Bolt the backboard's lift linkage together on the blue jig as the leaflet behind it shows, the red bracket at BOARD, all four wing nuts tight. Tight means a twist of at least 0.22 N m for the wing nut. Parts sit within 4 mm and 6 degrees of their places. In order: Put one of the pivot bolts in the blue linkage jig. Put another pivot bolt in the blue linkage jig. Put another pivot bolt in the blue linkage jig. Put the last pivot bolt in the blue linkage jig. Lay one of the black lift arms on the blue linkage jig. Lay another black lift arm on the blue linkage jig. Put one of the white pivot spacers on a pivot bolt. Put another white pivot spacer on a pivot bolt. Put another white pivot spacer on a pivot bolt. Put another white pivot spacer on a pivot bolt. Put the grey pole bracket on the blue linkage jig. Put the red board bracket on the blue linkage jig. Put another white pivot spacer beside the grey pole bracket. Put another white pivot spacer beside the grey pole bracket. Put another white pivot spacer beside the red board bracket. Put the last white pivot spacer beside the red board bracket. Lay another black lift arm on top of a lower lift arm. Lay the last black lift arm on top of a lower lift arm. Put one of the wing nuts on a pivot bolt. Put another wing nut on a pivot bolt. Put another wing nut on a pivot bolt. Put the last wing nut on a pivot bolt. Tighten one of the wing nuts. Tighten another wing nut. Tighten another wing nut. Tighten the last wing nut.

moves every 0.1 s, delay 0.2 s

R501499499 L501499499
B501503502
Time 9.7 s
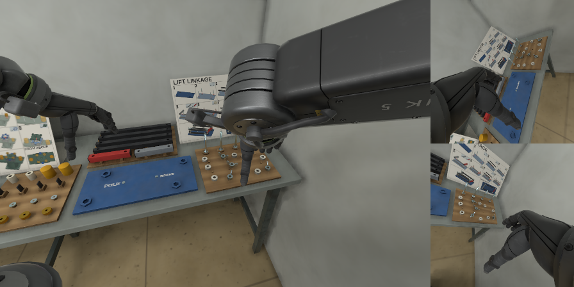C539 R516565314500600500541500591081t513490603i518589604m503590605r489590602l476588586e567497251 L436560326500600500458500409081t513510603i518411604m503411605r489410602l476412586e378538251 E524538

B504509507
R499500499 L499500499 B508519515
B511529522
B515537528
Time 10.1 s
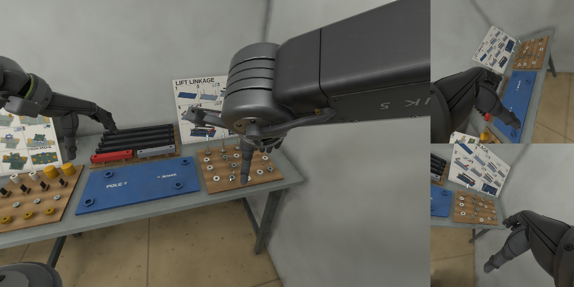C538 R516565315500600500541500591081t513490603i518589604m503590605r489590602l476588586e566497251 L436560326500600500459500409081t513510603i518411604m503411605r489410602l476412586e378538252 E524538

B518544534
B519551539
B520556542
B522558545
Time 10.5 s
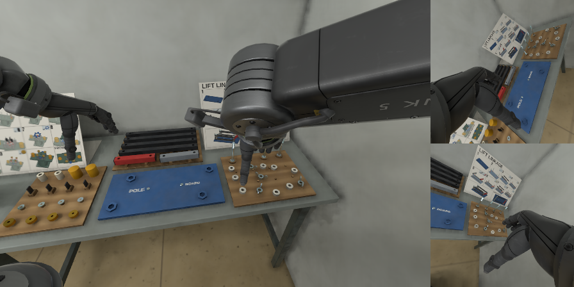C538 R516565314500600500541500591081t513490603i518589604m503590605r489590602l476588586e568497248 L436560326500600500459500409081t513510603i518411604m503411605r489410602l476412586e380538251 E524538

B523559546
B522559545
B522558544
B521554541
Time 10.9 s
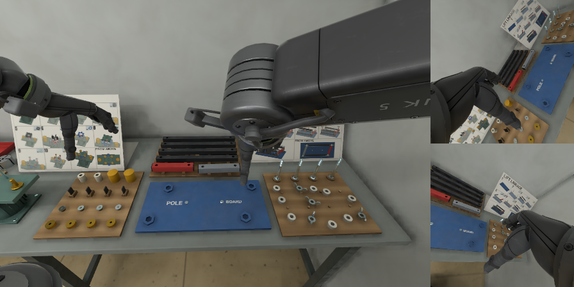C539 R516565314500600500541500591081t513490603i518589604m503590605r489590602l476588586e569497247 L436561326500600500459500409081t513510603i518411604m503411605r489410602l476412586e381538250 E524538

B518548537
B516542532
B513534527
B510525520
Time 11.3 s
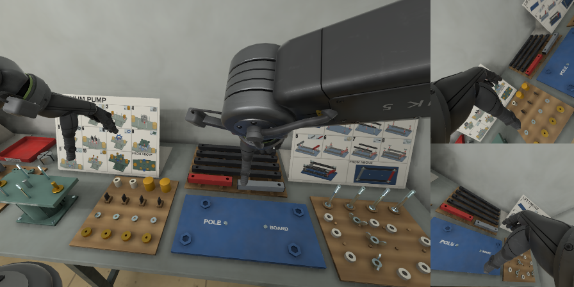C539 R517565314500600499541500591081t513490603i518589604m503590605r489590602l476588586e569497248 L436561325500600500458500409081t513510603i518411604m503411605r489410602l476412586e381538250 E524538

B507516512
hold
hold
hold
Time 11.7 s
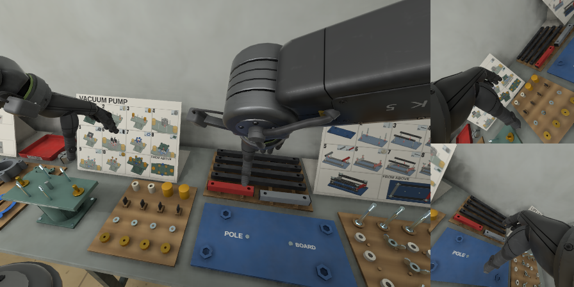C539 R517565314500600500541500591081t513490603i518589604m503590605r489590602l476588586e568497250 L437561325500600500458500409081t513510603i518411604m503411605r489410602l476412586e379538250 E524538

hold
hold
hold
hold
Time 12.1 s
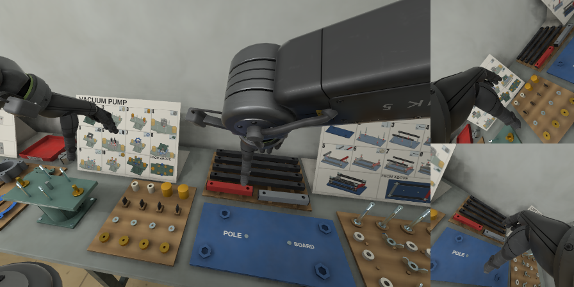C538 R516565314500600500541500591081t513490603i518589604m503590605r489590602l476588586e566497252 L436560326500600500458500409081t513510603i518411604m503411605r489410602l476412586e378538251 E524538

hold
hold
hold
hold
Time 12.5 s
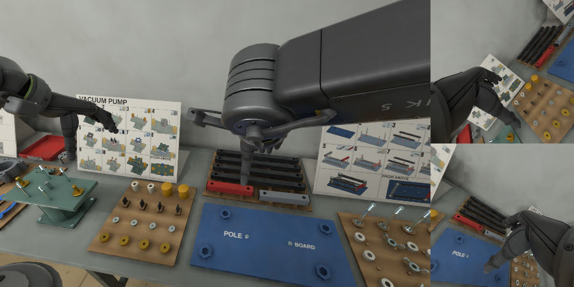C539 R516565314500600500541500591081t513490603i518589604m503590605r489590602l476588586e567497251 L436560326500600500458500409081t513510603i518411604m503411605r489410602l476412586e378538251 E524538

hold
Lr500501500
Li501500500m501500500r500517501l501507503
Li502500500r501544490l503531505
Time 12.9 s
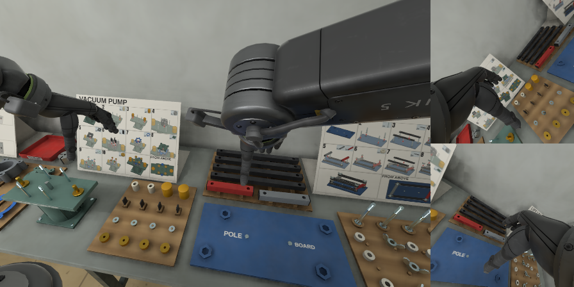C539 R516565314500600500541500591081t513490603i518589604m503590605r489590602l476588586e567497251 L436561326500600500458500409081t513510603i518411604m503411605r489410602l476412586e378538251 E524538

Lm502500500r502554465l506551489
Lr502538456l505546465
Ll504524460
Ll501504474
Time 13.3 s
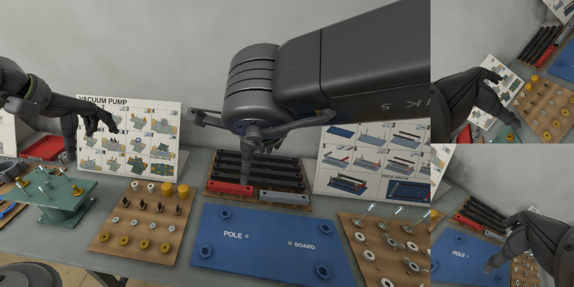C539 R516565314500600500541500591081t513490603i518589604m503590605r489590602l476588586e567497251 L436561326500600500458500409081t513510603i520411604m505411605r491461582l479455585e378538251 E524538

hold
Lr500499496l500500498
Rr500499500 Ll500500499
Ri501500500m501500500r500483501l501493503
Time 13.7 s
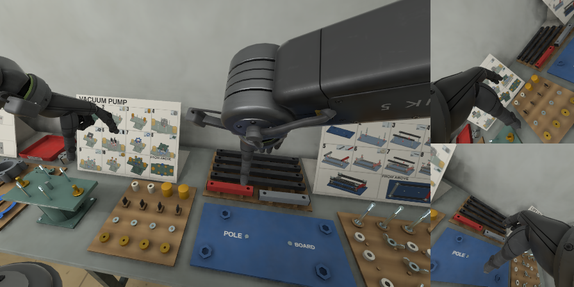C539 R516565314500600500541500591081t513490603i518589604m503590605r489590602l476588586e567497251 L436561326500600500459500409081t513511603i520411604m505411605r492467559l482467551e378538251 E524538

Ri502500500r501456489l503469505
Rm502500500r502447464l506449489
Rr502463455l505454465
Rr501486465l504476460
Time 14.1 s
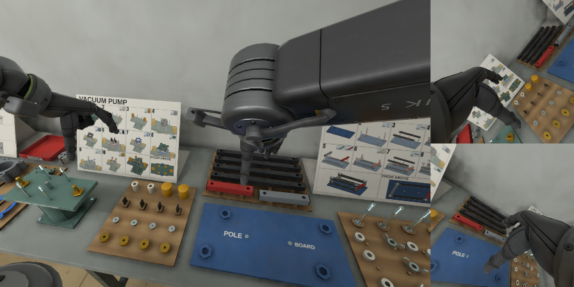C539 R516565314500600500541500591081t513490603i519589604m504590605r490571602l477578590e567497251 L436561326500600500458500409081t513511603i520411604m505411605r492466555l482467550e378538251 E524538

Rl501496474
Rr500500496
Rr500500498
Rl500500499 L501500500500500499500
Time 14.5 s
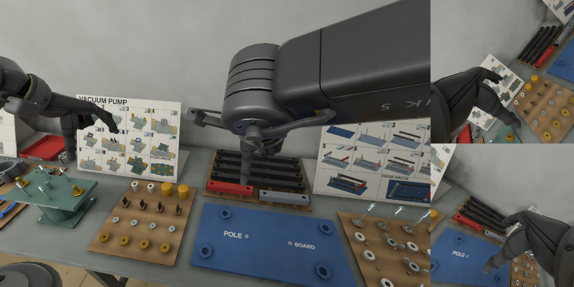C539 R516565314500600500541500591081t513489603i520589604m505590605r491533557l482533553e567497251 L436561326500600500458500409081t513511603i520411604m505411605r492466555l482467550e378538251 E524538

L502503504500501497500e498508506
L504507510499502493500e496516512
L508513518499503490500e495524521
L513518525498504487500e496530530
L521522531498506485500e499534539
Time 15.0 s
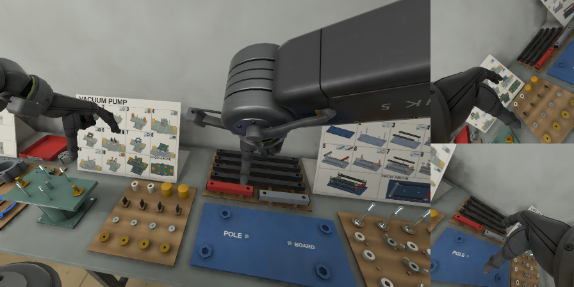C538 R516565314500600500541500591081t513489603i520589604m505590605r491533555l482533550e567497252 L436561327502600500458501409081t513511603i520411604m505411605r492466555l482467550e378540253 E524538

L529526536497508486500e503534548
L539528539497509488500e508531556
L548529540498511492500e514522560
L554528539499512496500e520512562
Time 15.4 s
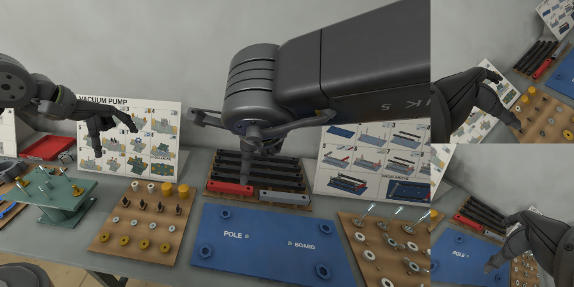C539 R516565314500600500541500591081t513489603i520589604m505590605r491533555l482533550e567497251 L443569337520598495452505412081t513511603i520411604m505411605r492466555l482467550e377551265 E524538

L556527536501512501500e526503560
Re499499500 L553524533503511505500e530493556
L546521530504509509500e532483549
L537515529507508512500e530476541
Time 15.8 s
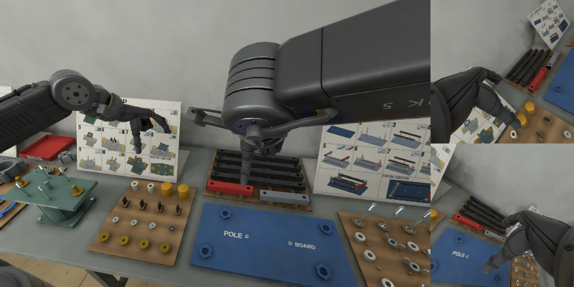C539 R516565314500600500541500591081t513489603i520589604m505590605r491533555l482533550e567497251 L457577349525596490443506418081t513511603i520411604m505411605r492466555l482467550e384556286 E524538

L527511528508506514500e529469533
L517506524508504513500e525470524
L509503519508502512500e519476516
L503500513506501509500e513480509
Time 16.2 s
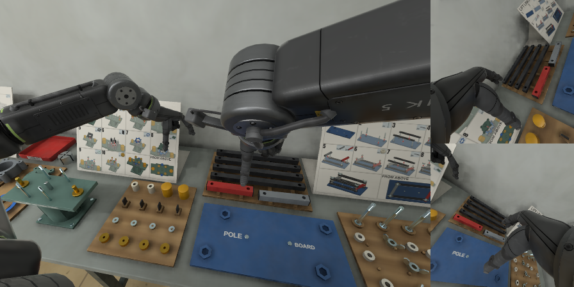C539 R516565314500600500541500591081t513489603i520589604m505590605r491533555l482533550e566497251 L473585361512599492433503426081t513511603i520411604m505411605r492466555l482467550e394550300 E524538

L501499508504501506500
hold
L501499500501500501500
hold
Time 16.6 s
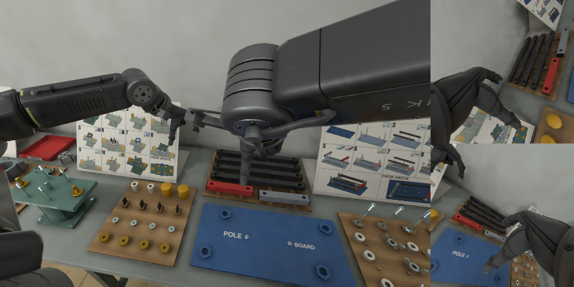C539 R516565314500600500541500591081t513489603i520589604m505590605r491533555l482533550e566497251 L475586367501600499431500428081t513511603i520411604m505411605r492466555l482467550e399543305 E524538

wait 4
L500498498
L500498497
hold
hold
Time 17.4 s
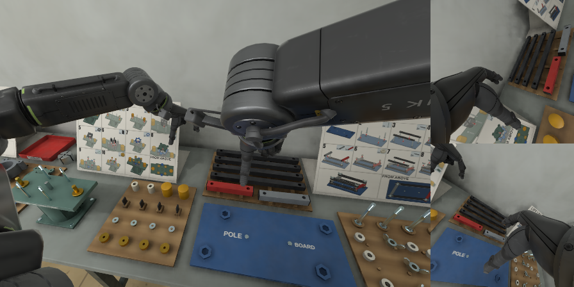C539 R516565314500600500541500591081t513489603i520589604m505590605r491533555l482533550e566497251 L475586367500600500431500428081t513511603i520411604m505411605r492466555l482467550e399542305 E524538

hold
L501499499
R500500498500501502500
R496502497498504508500
R491504495495509519500e510505503
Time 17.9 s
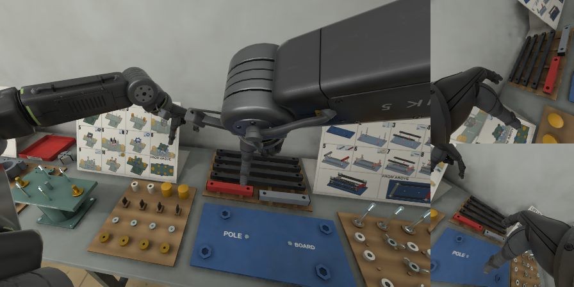C539 R516565314500600500541500591081t513489603i520589604m505590605r491533555l482533550e566497251 L475586367500600500431500428081t513511603i520411604m505411605r492466555l482467550e399543305 E524538

R484505494492516531500e516507503
R477503493488524544500e522510502
R471496495483533556500e528514503
R468484501478543567500e534518503
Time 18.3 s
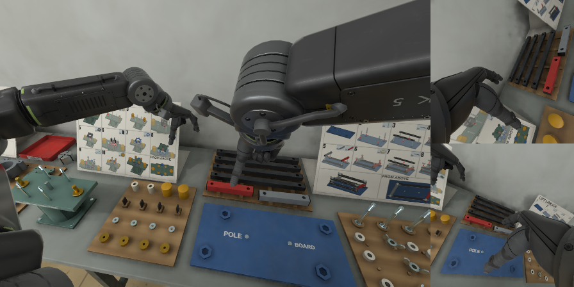C539 R512566313476597495550517585081t513489603i520589604m505590605r491533555l482533550e569498251 L475586367500600500431500428081t513511603i520411604m505411605r492466555l482467550e399542305 E524538

R472469512471554577500e539522502
R485454527464563584500e543527500
R507443544456570590500e546531498
R537441560449575595500e548535496
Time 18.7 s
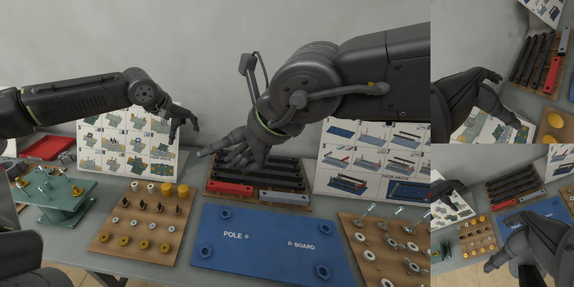C539 R499559314413550506547577544081t513489603i520589604m505590605r491533555l482533550e579503252 L475586367500600500431500428081t513511603i520411604m505411605r492466555l482467550e399542305 E524538

R571450572444578599500
R605470575440580602500
R633498568439580604500
R651529552441580604500
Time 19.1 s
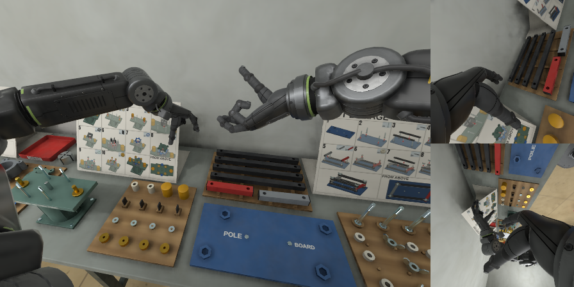C539 R512538337439480577452586485081t513489603i520589604m505590605r491533555l482533550e594513250 L475586367500600500431500428081t513511603i520411604m505411605r492466555l482467550e399543305 E524538

R656558529446580601500
R649580503451580595500
R632593477457578586500e528537477
R609596457461574575500e523532477
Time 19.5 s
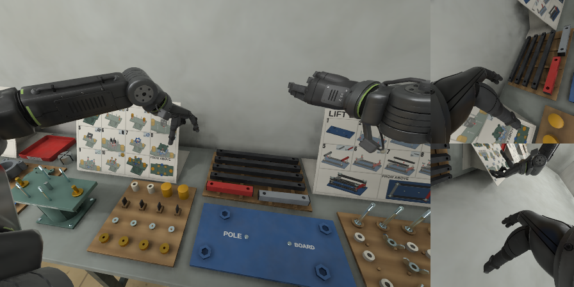C539 R564549355532531590408485537081t513489603i520589604m505590605r491533555l482533550e608526245 L474586367500600500431500428081t513511603i520411604m505411605r492466555l482467550e399543305 E524538

R583590445466568563500e518527479
R560578442470560551500e514522482
R541563446475550539500
R526546455480538529500
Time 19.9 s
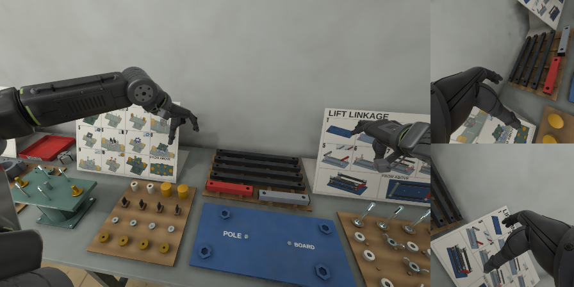C539 R597579343531588537485467593081t513489603i520589604m505590605r491533555l482533550e616537236 L474586367500600500431500428081t513511603i520411604m505411605r492466555l482467550e399543305 E524538

R515530467486526519500
R507515481491514510500
R503506491
hold
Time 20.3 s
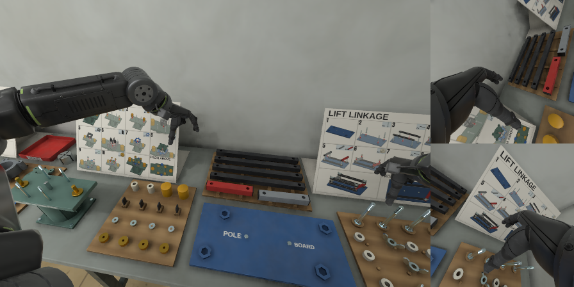C539 R608598325502600503542497591081t513489603i520589604m505590605r491533555l482533550e620543231 L474586367500600500431500428081t513511603i520411604m505411605r492466555l482467550e399543305 E524538

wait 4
R500499498
hold
hold
hold
E496501
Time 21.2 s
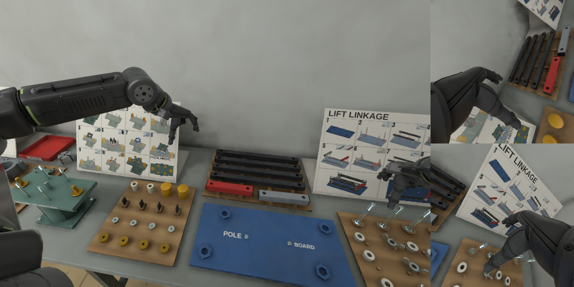C539 R608599324500600500545500590081t513489603i520589604m505590605r491533555l482533550e620543231 L474586367500600500431500428081t513511603i520411604m505411605r492466555l482467550e399543305 E524538

E477506
E447515
E413524
E387531
E377534
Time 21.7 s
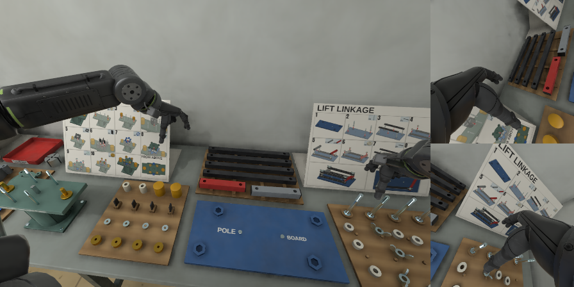C539 R603599329500600500540500592081t513489603i520589604m505590605r491533555l482533550e620543237 L468585366500600500434500425081t513511603i520411604m505411605r492466555l482467550e395542300 E522538

E384532
E408526
E442516
hold
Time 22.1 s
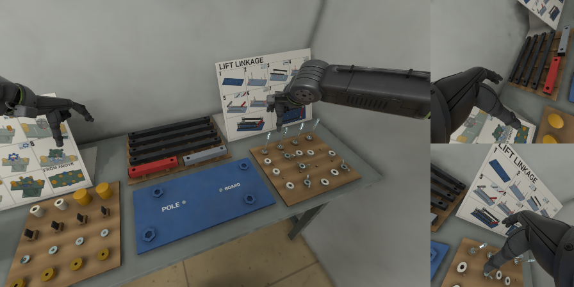C548 R537595369500600500489500599081t513489603i520589604m505590605r491533555l482533550e598540298 L402582333500600500481500402081t513511603i520411604m505411605r492466555l482467550e372539239 E491547

hold
hold
hold
hold
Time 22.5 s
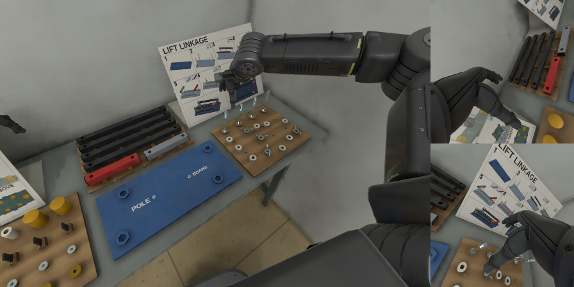C551 R509594375500600500470500595081t513489603i520589604m505590605r491533555l482533550e582538316 L383581313500600500501500400081t513511603i520411604m505411605r492466555l482467550e372538215 E480550

hold
R500508498500496500500t500502501i500494501m500497500
R499517497501492500500t500508501i500489501m500492500
R499525498501490500500t500511501i500486501m500488500
R500526498500491501500t500512501i500488500m500488500
R501518499500494501500t500512500i500489500m500488500
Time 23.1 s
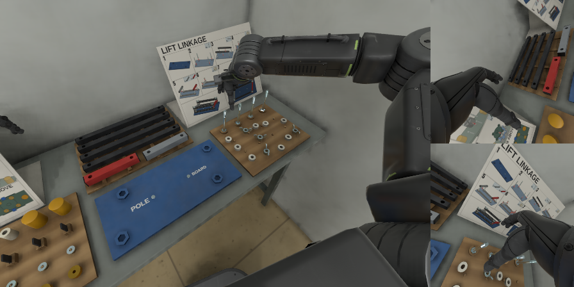C551 R508596374500600500465500594080t513492604i520583605m505587605r491533555l482533550e582539317 L382581312500600500501500400081t513511603i520411604m505411605r492466555l482467550e372538214 E480550

R501509499t500512500i500489500m500488500
R501502499t500511500i500489500m500488500
Rt500511500i500488500m500488500
Rt500510500i500494500m500488500
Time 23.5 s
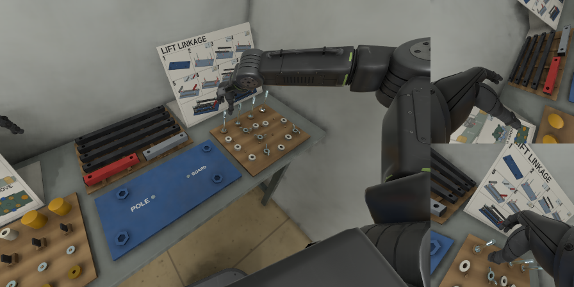C551 R508603374500600500458500591050t513507605i520568606m505571605r491533555l482533550e583543317 L382581312500600500501500400081t513511603i520411604m505411605r492466555l482467550e372538214 E480550

Rt500510500i500494500m500495500
Rt500503500m500495500
Rt500504500
Rt500504499i500497499m500496499
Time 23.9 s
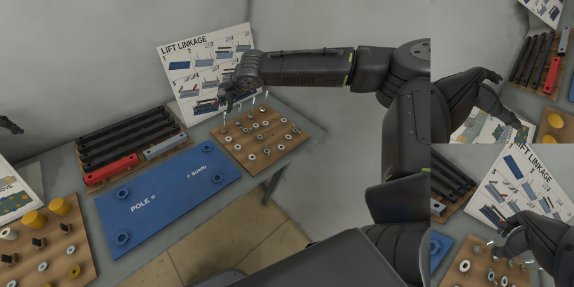C551 R508603374500600500458500591026t513519605i520558606m505558605r491533555l482533550e583543317 L382581312500600500501500400081t513511603i520411604m505411605r492466555l482467550e372538214 E480550

Rt501511497i500495498m500494498r500501498l501500498
Rt500501500i500501500m500501500r500501500l501500500
Ri500502501m500502501
Rm500503501r500500501l500500501
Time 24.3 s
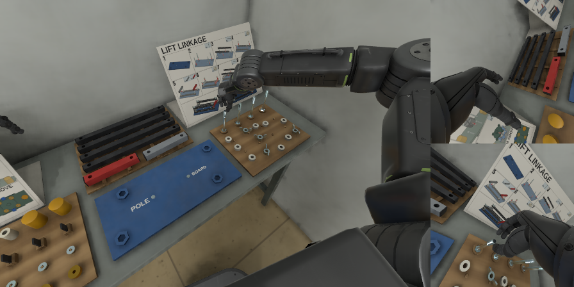C551 R508603374500600500458500591016t513525604i520553605m505554605r491533555l482533550e583543317 L382581312500600500501500400081t513511603i520411604m505411605r492466555l482467550e372538214 E480550

hold
hold
R500505500
R499512500
R499522500e494506504
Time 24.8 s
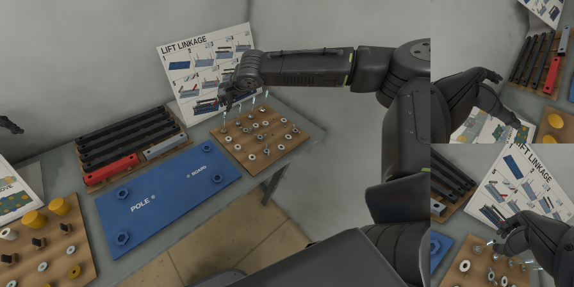C551 R508603374500600500458500591019t513524605i520555606m505555605r492534555l482533550e583543317 L382581312500600500501500400081t513511603i520411604m505411605r492466555l482467550e372538214 E480550

R500530499e493510505
R501531499e492509505
R501527499e494510504
R501516499e495507503
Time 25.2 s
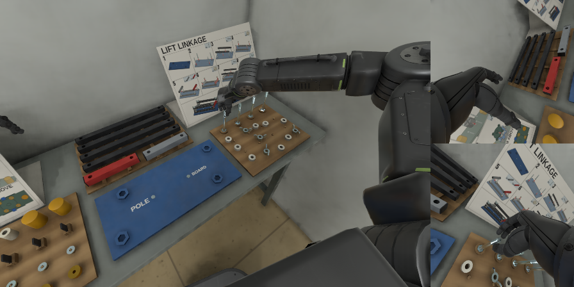C551 R507610375500600500458500591019t513524605i520555606m505555605r492534555l482533550e581545318 L382581312500600500501500400081t513511603i520411604m505411605r492466555l482467550e372538214 E480550

R501508499e497505502
Re499504501
hold
hold
